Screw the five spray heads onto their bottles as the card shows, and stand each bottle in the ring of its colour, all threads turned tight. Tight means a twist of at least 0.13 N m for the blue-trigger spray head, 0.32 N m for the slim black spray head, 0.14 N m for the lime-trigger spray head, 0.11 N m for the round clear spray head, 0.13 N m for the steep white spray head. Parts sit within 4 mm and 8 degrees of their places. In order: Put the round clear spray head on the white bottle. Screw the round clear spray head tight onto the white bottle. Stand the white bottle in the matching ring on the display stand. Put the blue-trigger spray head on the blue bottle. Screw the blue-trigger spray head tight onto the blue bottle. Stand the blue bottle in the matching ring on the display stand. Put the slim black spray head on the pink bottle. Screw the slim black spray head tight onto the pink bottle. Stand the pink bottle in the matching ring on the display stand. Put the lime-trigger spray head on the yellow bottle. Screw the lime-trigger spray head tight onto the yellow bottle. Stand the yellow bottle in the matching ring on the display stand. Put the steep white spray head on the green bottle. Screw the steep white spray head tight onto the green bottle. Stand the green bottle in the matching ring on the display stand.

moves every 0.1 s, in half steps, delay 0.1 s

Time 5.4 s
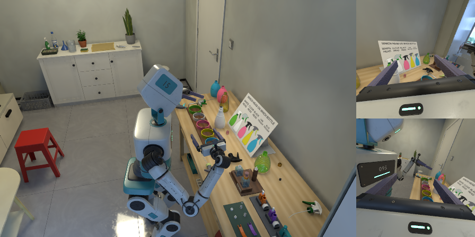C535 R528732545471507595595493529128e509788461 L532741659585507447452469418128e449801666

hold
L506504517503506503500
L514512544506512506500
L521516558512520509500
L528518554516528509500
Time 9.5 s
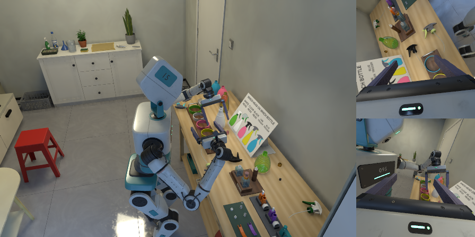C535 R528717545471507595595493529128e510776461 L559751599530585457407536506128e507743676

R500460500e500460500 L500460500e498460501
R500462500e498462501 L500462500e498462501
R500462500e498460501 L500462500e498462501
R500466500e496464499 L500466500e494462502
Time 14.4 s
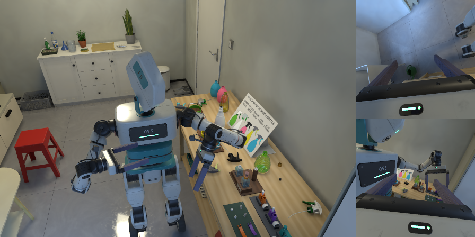C535 R451705477587507548549493413128e365761477 L510738458464585462487536592128e575728525

L501500502500500500500 B470500500
B464500500
B459500500
L498498501 B454500501
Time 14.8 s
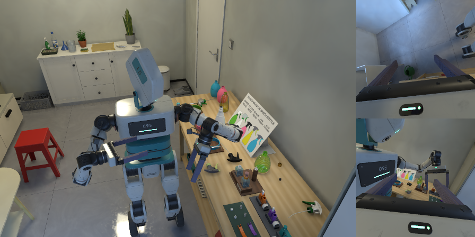C535 R448705491587507548549493413128e362761490 L507739472464585461487536592128e572729538

B449500501
B445500501
B442500500
B438500500
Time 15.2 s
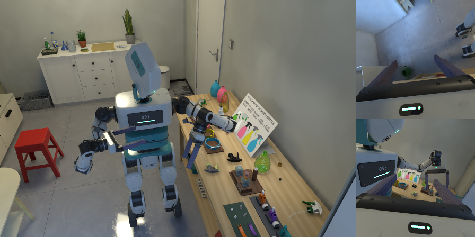C535 R444705513587507548549493413128e358761511 L502738494464585461487536592128e568728559

B435500501
B432500501
B431500501
B429500501
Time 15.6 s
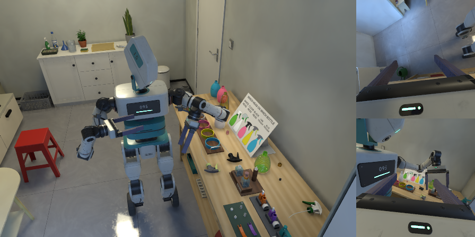C535 R438705542587507549549493413128e352761539 L496738523464585461487536592128e562728587

B428500501
B427500500
B427500500
B427500501
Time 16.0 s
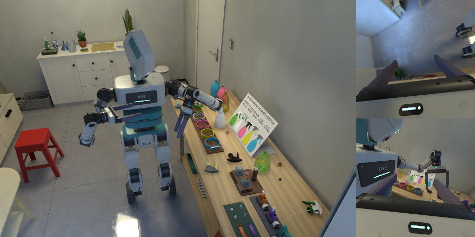C535 R431705573587507549549493413128e345761569 L490738554464585461486537592128e555728618

B429500501
B430500501
B432500501
B434500500
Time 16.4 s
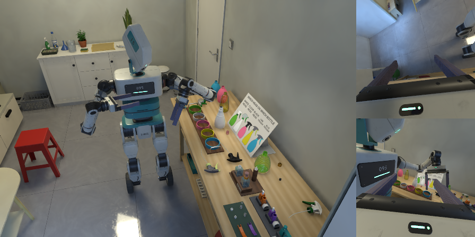C535 R424705603587507549549493413128e339761600 L483738585464585461486537592128e548728650

B437500500
B441500501
B445500501
B448500500
